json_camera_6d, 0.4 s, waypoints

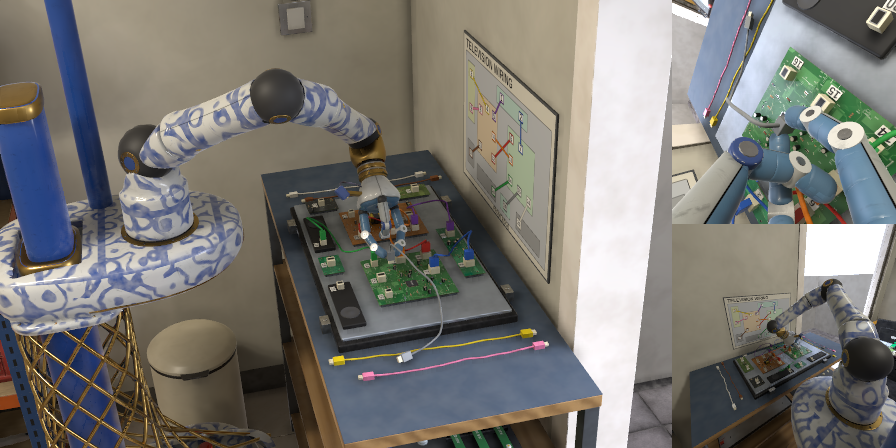R 105 48 1859, 19 93 -32, -8 33 94, 21, tips 0 28 102, 12 3 149, -14 4 150. Base. Camera 1053, -6 -87 -49
{"arm": {"position": [0.105, 0.048, 1.859], "rotation": [-0.979, 0.154, -0.135, -0.077, 0.335, 0.939], "gripper": 0.021, "thumb": [0.000, 0.028, 0.102], "index": [0.012, 0.003, 0.149], "middle": [-0.014, 0.004, 0.150]}, "base": [0.000, 0.000, 0.000]}

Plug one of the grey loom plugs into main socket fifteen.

{"arm": {"position": [0.081, 0.061, 1.863], "rotation": [-0.981, 0.156, -0.114, -0.056, 0.334, 0.941], "gripper": 0.006, "thumb": [0.000, 0.028, 0.103], "index": [0.001, 0.001, 0.144], "middle": [-0.001, 0.001, 0.144]}, "base": [0.000, 0.000, 0.000]}
